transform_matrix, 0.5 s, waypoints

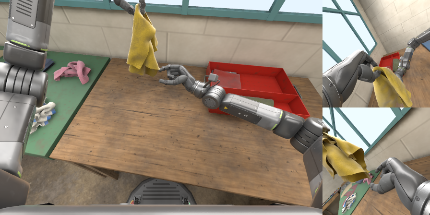R 514 -3 998, -1 100 -7, 98 2 21, 23, tips 15 21 124, 15 74 126, 6 44 74, -10 40 66, -21 39 59. L 511 59 1226, -7 -52 -85, -19 85 -50, 0, tips 16 -39 123, 17 -53 124, 7 -45 63, -10 -43 56, -22 -41 51. Base. Head 0 52. Camera 89 0 1369, 58 0 -82, 0 -100 0
right matrix: -0.209 0.978 -0.007 0.514 0.071 0.022 0.997 -0.003 0.975 0.208 -0.074 0.998; gripper: 0.023; thumb: 0.015 0.021 0.124; index: 0.015 0.074 0.126; middle: 0.006 0.044 0.074; ring: -0.010 0.040 0.066; little: -0.021 0.039 0.059
left matrix: -0.979 -0.188 -0.073 0.511 -0.123 0.846 -0.519 0.059 0.159 -0.499 -0.852 1.226; gripper: 0.000; thumb: 0.016 -0.039 0.123; index: 0.017 -0.053 0.124; middle: 0.007 -0.045 0.063; ring: -0.010 -0.043 0.056; little: -0.022 -0.041 0.051
base: 0.000 0.000 0.000
head: 0.001 0.908

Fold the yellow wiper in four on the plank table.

right matrix: -0.210 0.978 -0.005 0.515 0.072 0.020 0.997 0.011 0.975 0.209 -0.075 1.001; index: 0.015 0.075 0.126; middle: 0.006 0.043 0.074
left matrix: -0.979 -0.188 -0.073 0.511 -0.124 0.846 -0.518 0.059 0.159 -0.499 -0.852 1.226; thumb: 0.017 -0.056 0.116; index: 0.020 -0.037 0.117; ring: -0.011 -0.043 0.056
